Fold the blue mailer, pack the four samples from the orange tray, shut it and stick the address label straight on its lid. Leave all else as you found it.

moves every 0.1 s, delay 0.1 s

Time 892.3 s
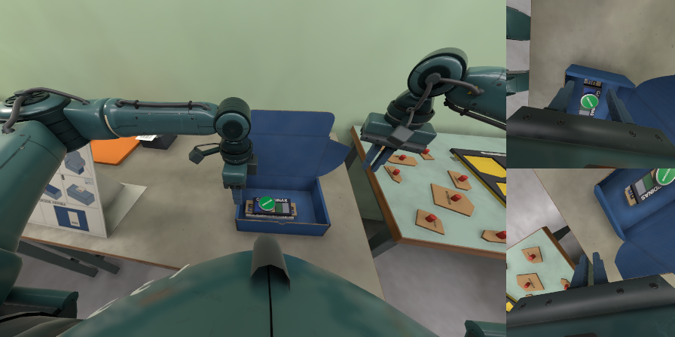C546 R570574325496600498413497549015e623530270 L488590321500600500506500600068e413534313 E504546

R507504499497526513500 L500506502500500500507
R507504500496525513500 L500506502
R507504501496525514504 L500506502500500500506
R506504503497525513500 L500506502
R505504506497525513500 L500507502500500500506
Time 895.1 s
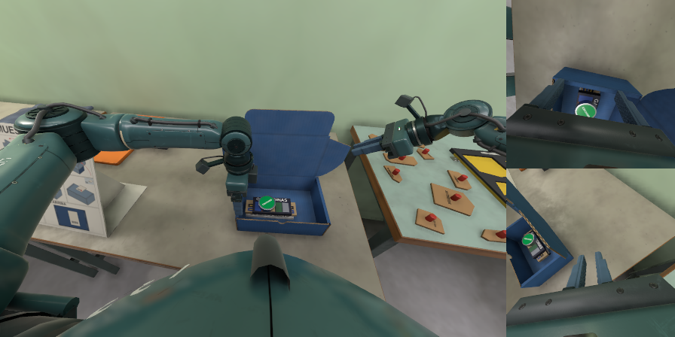C546 R573579351441571539555500584019e628538259 L488600323499600501506500600094e414539314 E504546

R475501503500500500508
R474501501
R482501498500500500511
R490500492
R495499485499500500514
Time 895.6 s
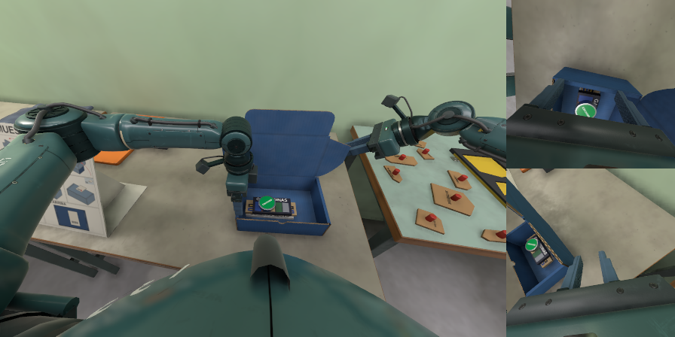C546 R564579351441571539555499584035e627538261 L488600323499600501506500600094e414539313 E504546

R497498482500500501500
R494497483501498502516
R489496487502494504500
R486496492502490505500 L500514499
R490498496502492504500
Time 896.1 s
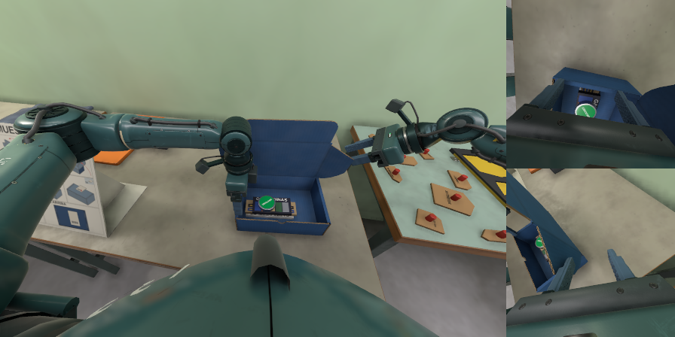C546 R561578342438568538552499585062e629538255 L488600323499600501506499600094e414539313 E504546

hold
hold
hold
R485500503501490505508
R472499504503481510503
